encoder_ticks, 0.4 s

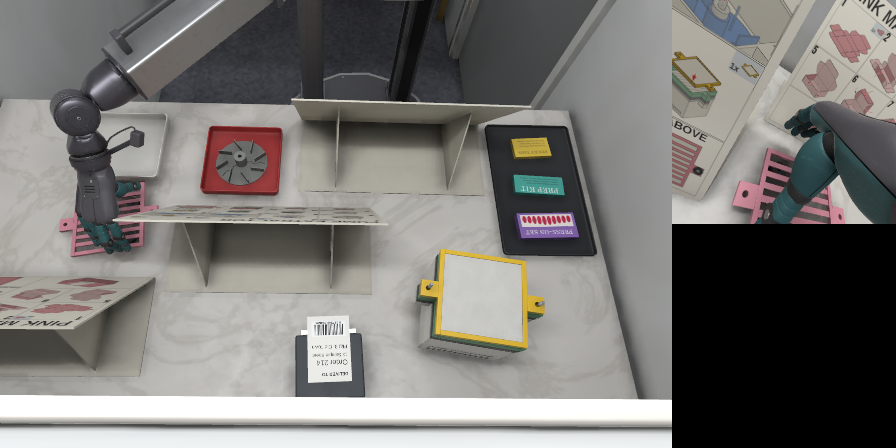R joints 48 83 280 31 -63 -48, 663 -533 76, -2 14 -99, 99 -12 -3, 93, tips 10 -28 115, 21 102 119, 4 102 122, -12 109 118, -28 101 99. Torso joints 704. Base. Camera 1035 -163 902, -40 4 -92, 4 100 3
2594,2997,280,2402,1331,1501,93,10,-28,115,21,102,119,4,102,122,-12,109,118,-28,101,99,704,0,0,2048

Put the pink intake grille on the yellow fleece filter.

2601,2967,282,2415,1350,1471,93,10,-28,115,21,102,119,4,102,122,-12,109,118,-28,102,99,704,0,0,2048
